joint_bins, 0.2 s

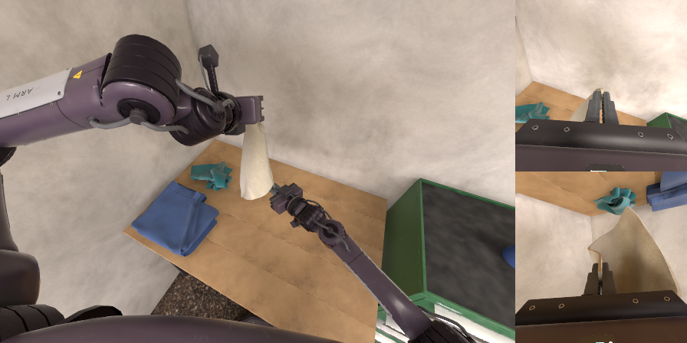R joints 15 21 -42 85 -10 -1 24, 586 39 1013, 68 70 -22, -71 70 -1, 3. L joints 100 50 -77 130 -71 -41 -20, 547 89 1356, 88 -23 -41, -15 -97 22, 4. Torso joints 897. Base. Head 9 49. Camera 134 12 1605, 65 10 -75, 15 -99 0

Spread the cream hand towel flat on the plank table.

129 127 128 126 127 129 128 0 127 127 127 126 130 128 126 0 128 128 128 128 128 128
